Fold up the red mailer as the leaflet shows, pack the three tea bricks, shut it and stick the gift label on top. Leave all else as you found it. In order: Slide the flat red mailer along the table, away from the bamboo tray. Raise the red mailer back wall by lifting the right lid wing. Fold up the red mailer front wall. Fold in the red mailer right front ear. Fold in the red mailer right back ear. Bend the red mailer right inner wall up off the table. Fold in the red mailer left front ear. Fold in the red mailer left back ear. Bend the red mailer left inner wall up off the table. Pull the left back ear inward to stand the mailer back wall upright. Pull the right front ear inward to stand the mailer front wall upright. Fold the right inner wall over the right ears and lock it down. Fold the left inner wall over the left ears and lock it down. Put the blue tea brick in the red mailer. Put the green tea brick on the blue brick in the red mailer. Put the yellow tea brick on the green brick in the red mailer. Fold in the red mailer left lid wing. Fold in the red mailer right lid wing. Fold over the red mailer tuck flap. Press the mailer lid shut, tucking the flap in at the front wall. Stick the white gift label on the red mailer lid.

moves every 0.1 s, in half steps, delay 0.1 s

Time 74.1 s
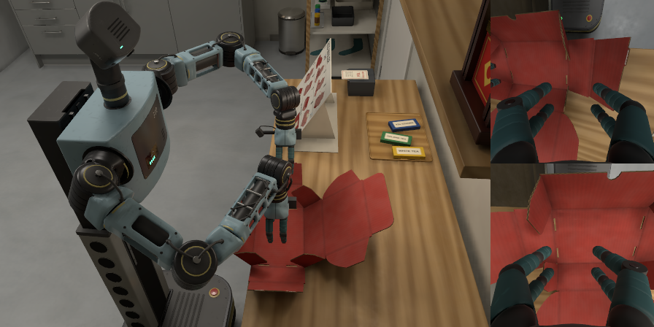C541 R503727435501600500511500599058t519463631i519537631m481538631r481463631e456683375 L517722494498599483509517598058t518537631i519463631m481463631r481537631e479655567

R451506423 L529538441534500495500
R465534449 L520556460524500496500
R481558473 L511570480
R491576491 L503580495
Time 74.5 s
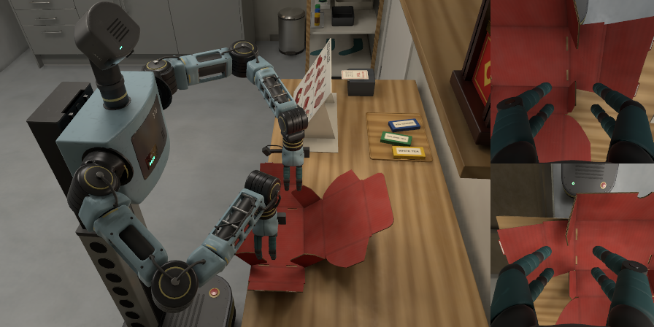C541 R497731424500600500510500599058t519463631i519537631m481538631r481463631e448683366 L521730486500600500510500600058t518537631i519463631m481463631r481537631e487657552

R496576501 L500578500e503530483
R496554501 L498556502
R498528500 L496528501
hold
